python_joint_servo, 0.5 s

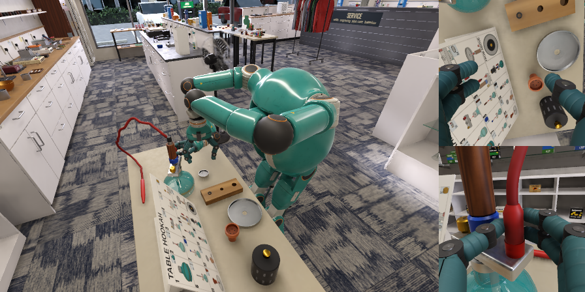R joints 93 46 -136 119 -41 -102 -127, 502 -153 205, 96 26 7, 26 -97 0, 15, tips 0 -14 145, 12 18 147, -12 18 146. L joints 107 51 -75 104 -79 90 -123, 441 76 313, 1 1 -100, -95 32 -1, 74, tips 0 46 146, 12 -45 146, -12 -45 147. Torso joints 462. Base. Camera 614 698 818, -30 -76 -58, -92 40 -4
right.servo_j([1.615, 0.795, -2.378, 2.070, -0.715, -1.775, -2.223])
right.gripper.move(0.015)
right.move_thumb(0.000, -0.014, 0.145)
right.move_index(0.012, 0.018, 0.147)
right.move_middle(-0.012, 0.018, 0.146)
left.servo_j([1.868, 0.888, -1.315, 1.810, -1.377, 1.562, -2.140])
left.gripper.move(0.074)
left.move_thumb(0.000, 0.046, 0.146)
left.move_index(0.012, -0.045, 0.146)
left.move_middle(-0.012, -0.045, 0.147)
torso.move(0.462)
base.move(0.000, 0.000, 0.000)

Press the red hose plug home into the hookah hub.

right.servo_j([1.617, 0.798, -2.383, 2.073, -0.708, -1.758, -2.222])
right.gripper.move(0.000)
right.move_thumb(0.000, 0.020, 0.124)
right.move_index(0.012, -0.011, 0.133)
right.move_middle(-0.012, -0.011, 0.133)
left.servo_j([1.877, 0.889, -1.312, 1.807, -1.375, 1.568, -2.141])
left.gripper.move(0.075)
left.move_index(0.012, -0.045, 0.147)
torso.move(0.461)
